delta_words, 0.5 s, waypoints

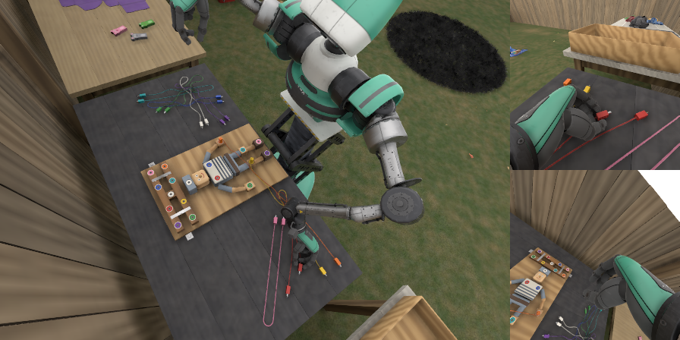R -110 415 592, 0 100 0, -84 0 -55, 8, tips 22 31 125, 21 63 125, 5 45 116, -9 32 67, -20 34 61. L 279 928 115, -18 78 -60, -95 1 30, 8, tips 22 -30 124, 21 -63 126, 5 -44 115, -9 -33 67, -20 -34 60. Base. Camera 928, 11 88 46, 99 -12 0

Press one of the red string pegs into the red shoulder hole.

R away 1 tipaway 0 open 1t500500500i500500500m500500500r500500500l501500501 L down 2 near 2 tipaway 1 ccw 1 close 4t500495501i500504500m500499502r500500501l501500500 B500500500
